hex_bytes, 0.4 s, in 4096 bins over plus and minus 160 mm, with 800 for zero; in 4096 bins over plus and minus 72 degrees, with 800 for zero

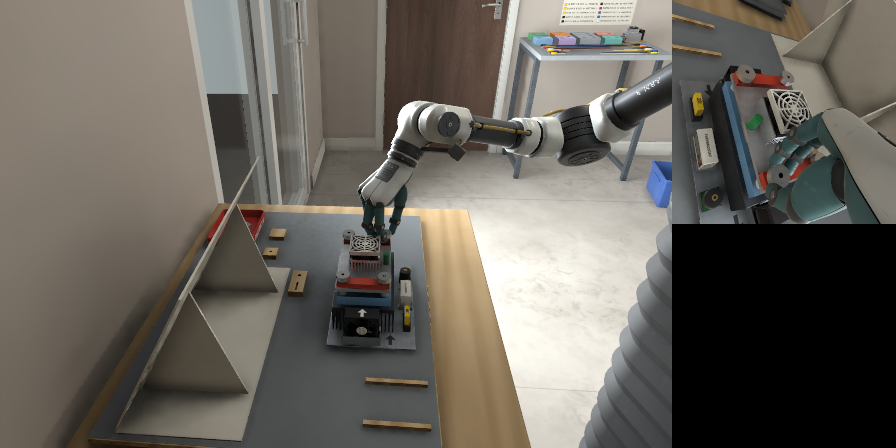R 84 512 809, 0 100 0, -75 0 -66, 14, tips 15 31 124, 24 60 125, 6 60 125, -10 43 56, -22 42 51. Base. Camera 1466, -1 52 85, 100 2 0

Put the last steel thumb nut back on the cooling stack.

7FE80380D8087F8A2CFFF800800800800800800800800800800800800800800800800800800
